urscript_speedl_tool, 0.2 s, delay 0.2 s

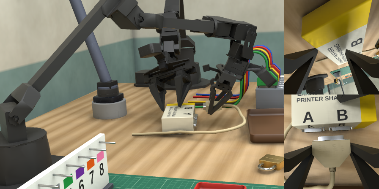R 156 261 1066, -41 91 6, 14 0 99, 54. L 55 256 1112, -8 81 -58, 80 -30 -52, 50. Camera 1160, -1 20 98, 100 7 0

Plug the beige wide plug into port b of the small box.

speedl(in_tool([0.000, 0.020, 0.044, -0.01, -0.01, 0.00]), a=5) # right
rq_move(63) # right
speedl(in_tool([0.001, -0.001, 0.001, 0.00, 0.00, 0.02]), a=5) # left
rq_move(60) # left
